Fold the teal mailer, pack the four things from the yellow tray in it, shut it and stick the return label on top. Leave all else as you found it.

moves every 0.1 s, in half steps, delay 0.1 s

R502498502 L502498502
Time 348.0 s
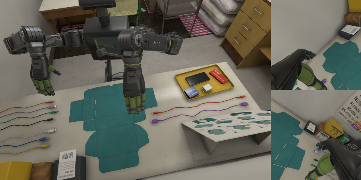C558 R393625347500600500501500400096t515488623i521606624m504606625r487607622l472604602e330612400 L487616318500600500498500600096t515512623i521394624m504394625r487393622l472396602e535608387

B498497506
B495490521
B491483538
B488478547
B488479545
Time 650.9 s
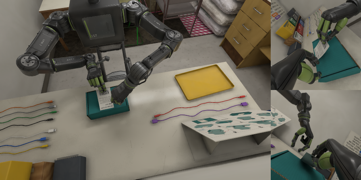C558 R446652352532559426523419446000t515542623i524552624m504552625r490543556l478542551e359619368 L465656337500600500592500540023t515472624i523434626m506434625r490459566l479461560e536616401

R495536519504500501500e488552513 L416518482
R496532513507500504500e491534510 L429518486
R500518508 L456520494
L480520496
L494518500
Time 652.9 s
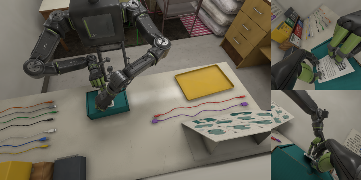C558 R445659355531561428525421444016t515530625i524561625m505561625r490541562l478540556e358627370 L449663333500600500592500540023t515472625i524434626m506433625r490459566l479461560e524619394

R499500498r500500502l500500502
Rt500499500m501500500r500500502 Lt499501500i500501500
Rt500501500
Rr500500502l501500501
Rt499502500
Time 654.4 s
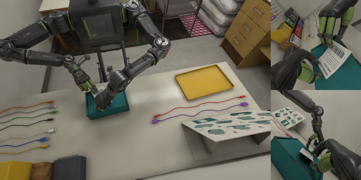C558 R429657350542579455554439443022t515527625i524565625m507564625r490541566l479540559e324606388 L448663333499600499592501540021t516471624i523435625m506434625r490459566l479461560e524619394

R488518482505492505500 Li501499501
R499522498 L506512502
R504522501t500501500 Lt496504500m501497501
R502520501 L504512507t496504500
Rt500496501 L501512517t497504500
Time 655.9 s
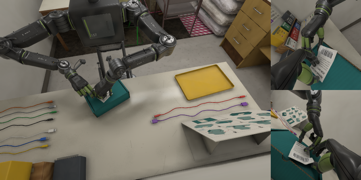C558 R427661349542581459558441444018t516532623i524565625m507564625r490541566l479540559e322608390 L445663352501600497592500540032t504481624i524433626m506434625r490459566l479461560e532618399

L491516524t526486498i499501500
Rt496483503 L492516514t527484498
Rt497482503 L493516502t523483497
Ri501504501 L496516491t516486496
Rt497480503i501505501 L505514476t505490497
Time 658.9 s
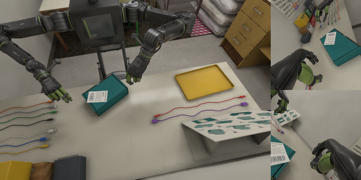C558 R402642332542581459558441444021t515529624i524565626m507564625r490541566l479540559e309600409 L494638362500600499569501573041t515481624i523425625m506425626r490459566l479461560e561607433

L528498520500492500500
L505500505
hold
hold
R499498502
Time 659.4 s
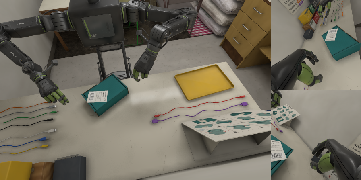C558 R401642330542581459558441443021t515529624i524565626m507564625r490541566l479540559e309599409 L498638364500600500566500575041t515481624i523425625m506425626r490459566l479461560e563607438

hold
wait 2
Rt500496500i500504500m500504500 L478502540500508500500t500495500i500504500m500506500
L458508575500514500500
Rt500497500 L448514587500516500500i500504500m500506499
L444518582500518500500t500496500i500504500m500505499
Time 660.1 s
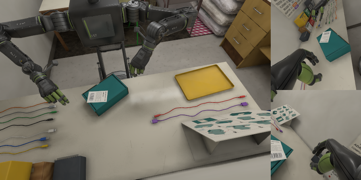C558 R401642330542581459558441444028t515525624i524569626m507568625r490541566l479540559e309599410 L491640377500600499572500569032t515477624i523429625m506431625r490459566l479461560e564607442

L438520574500518500500t500496500i500504500m500503500
L431522566502518501500t500496500i500504500e495498482
R501500502 L423526557502518501500t500497500i500501500m500502500
R499500504498498499500 L419530545500516500500t501489497i500505499m500506498r500500498l500500498
L415532530500514500500t500496499i500501500m500502499r500501500l501500500
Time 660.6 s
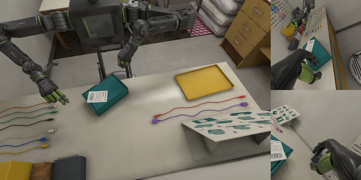C558 R401642331542581459558441444029t515525624i524569626m507568625r490541566l479540559e309600410 L471647394500600500583500556021t515471624i523434625m506436625r490459566l478461559e561609434

R499498502499498498500 L411532512500512500500t500502500m500498500r500500501
R501500502 L411534498500510500500l500500501
L413534486499508502500
R501498504498498499500 L419540477499506502500t500501501m500499501e433524421
R500498506 L430548474e436530438
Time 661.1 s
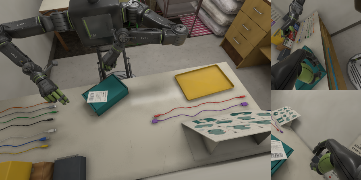C558 R401643331544580458558439446029t515525624i524569626m507568625r490541566l479540559e308601410 L447658392500600500588500548023t515473624i523434625m506434625r490459566l478461560e544615408

R502500507499498498500 L449558475
R502498507499496498500 L467564476499502502500
R500502506499496498500 L491548473
R502498507497498497500 L511522470498506499500
R502500507497496497500 L527508470498514499500
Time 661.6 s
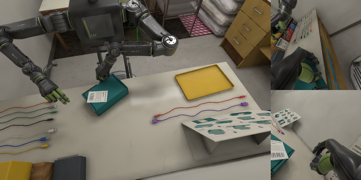C558 R401643332547578458558437448029t515525624i524569626m507568625r490541566l479540559e308604412 L439671385500600500589500546023t515472625i523434625m506434626r490459566l478461560e537623403

R502500507 L537500471500522500500
R500502506499496498500 L542498470500528500500
R502502507497496497500 L539498472499530502500
R500502506497496497500 L535498471499530502500t498501500
R500502508497496497500 L533496470500528500500
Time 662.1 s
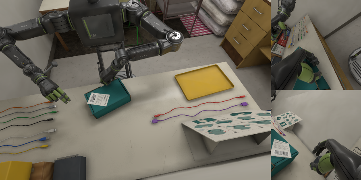C558 R401645333550576458558435452029t515525624i524569626m507568625r490541566l479540559e307608413 L449671377500600500598500522023t516472625i523434625m506434626r490459566l478461560e543620408

R502502509497494495500 L533496472500526500500
R502502509497494495500 L529498477498524501500
R502502509497494497500 L522498481498518501500t499500499
R501502511497494497500 L516494488500512500500
R501502511497494497500 L506472502501500498500e504480499
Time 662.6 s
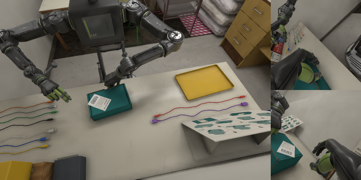C558 R401646335555573459558431457029t515525624i524569626m507568625r490541566l479540559e306613415 L456671370499600500600501503023t515472624i523434625m506434626r490459566l478461560e543621408

R500504508497494495500 L500446508501486498500e512462503
R502504509497494495500 L505432491500476500500e508462502
R503504511497494495500t500497500i500502500m500503500 L512436466500472500500t501500501e502464499
R504508516495490495500 L517462447500472500500
R505514520494486492500 L517488438500474500500
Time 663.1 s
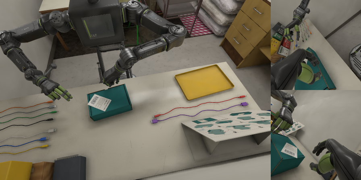C558 R401648338561568461558427463032t515523624i524570626m507570625r490541566l479540559e306617417 L457657364500600500597500524023t515473624i523434625m506434626r490459566l478461560e544612408

R507518525495482488500 L519500435500480500500
R508518529493482488500 L517504438500486500500
R507510521496488493500 L513504462
hold
R503498505
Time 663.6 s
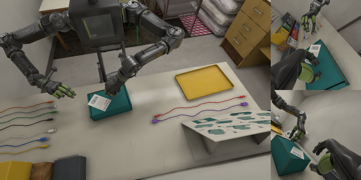C558 R403651343571562466556421473034t515522624i524571626m507571625r490541566l479540559e306619417 L461658351500600501594500534023t515473625i523434625m506434626r490459566l478461560e541613405

hold
R506502500t500504500i500496500m500496500 L504500501
R530524488500496500500t501506499i499496499m500498499r500500499 L513510489499494502500
R557546475498492499500t500503500i500497500m500497500r500499500 L524520480499490502500
R566548471498492499500t500505499i500497499m500498499r500500499 L523526484
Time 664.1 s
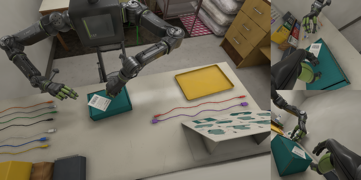C558 R409657340572562468556421475026t515527624i523567625m507569625r490541566l479540559e310626411 L463660349500600500593500538023t515473625i523434625m506434626r490459566l478461560e542614406

R561536476500496500500t500498500i500501500m500501500r500499500 L515524492500496500500
R546522484t500505499i500497499m500498499r500500499 L506518500
R535512493t500498501i500501501m500500501r500500501 L501512502e500498500
R524500496 L501512504e500498500
R518490497
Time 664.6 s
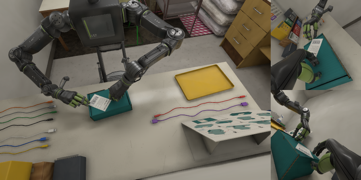C558 R421663335573561469557421476025t515527624i524567626m507567625r490540566l479540559e318634402 L465663347500600500592501540023t515473625i523434625m506434625r490459566l478461560e542615406

R509484496t500499500
R506478500
R505478504
R507480504
R511486505t501502500 Lt500499499
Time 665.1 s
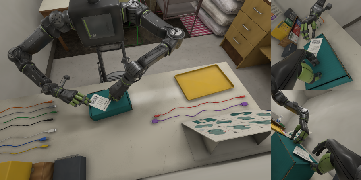C558 R423658335573562469557421476028t514525625i524567626m507568625r490540567l479540559e318632401 L465663347500600500592500540023t515473625i523434625m506434625r490459566l478461560e542615406

R513490506
R514492508
R516494509t504506499 Lt500498500
Rt506508499 Lt500497500i500501500m500501500r500500499
R511498505t507509499 Lt501492498i500503499m500503499r500500497l501500498
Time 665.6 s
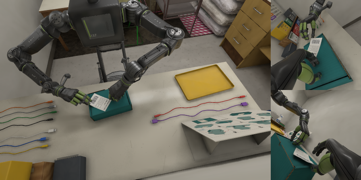C558 R424657336572562469557422476032t510521625i524567626m507568625r490540567l479540559e318632401 L465663347500600500592500540024t515474624i523435625m506435625r490459566l478461560e542615406

Rt508511498 Lt501487497i500505498m500505498
Rt509512498 Lt501488498i500504499m500504499r500500497l501500497
Rt510513498 Lt501490498r500500497
R502494501t509512498 Lt500506502i500495502m500495502r500500502l500500502
R491494495t499499500 Lt499509502i500494502m500494502r500500502l500500502
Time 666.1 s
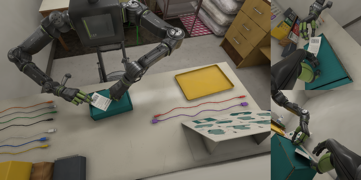C558 R425657336573562469557421476020t520533623i524567626m507568625r490540567l479540559e318632400 L465664347500600500592500540010t516465622i523439624m506439623r490460563l479461557e542615406

R498492501t496494501 Lt499511503i500493502m500493502
R510494509 Lt499511503i501493502m500493502r500500502l500500501
R517498515 Lt499511502i501493501m500494502
R515500519 Lt499511502
R513500520 Lt499511502i501496501
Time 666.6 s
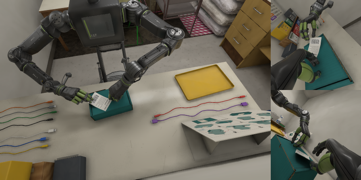C558 R427656338573562469557421476026t516527624i524567626m507568625r490540567l479540559e318633401 L465663347499600500592501540022t515470624i524432625m506433625r490460566l479461559e542615406

R509500519 Lt499511502m500497502
R507498512 Lt499511502
Lt499511501i500499500
Li500501500
R501498502
